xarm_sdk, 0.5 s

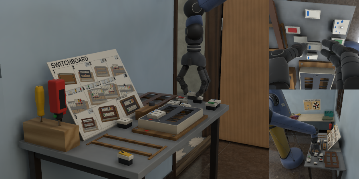R 650 -523 77, 0 0 -100, -100 7 0, 39, tips 0 -32 176, 15 30 178, -15 30 178. Camera 137 995 467, 46 -86 -23, -88 -47 -2
arm.set_servo_cartesian([650.3, -523.5, 77.0, -179.9, 0.2, -94.0])
arm.set_gripper_position(220)
arm.move_thumb(0.0, -31.9, 176.1)
arm.move_index(15.2, 29.9, 177.8)
arm.move_middle(-15.2, 30.2, 177.9)

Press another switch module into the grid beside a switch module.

arm.set_servo_cartesian([663.6, -409.9, 99.9, -180.2, 0.1, -94.0])
arm.set_gripper_position(138)
arm.move_thumb(0.0, -24.6, 173.7)
arm.move_index(15.2, 25.2, 176.2)
arm.move_middle(-15.2, 23.8, 176.5)
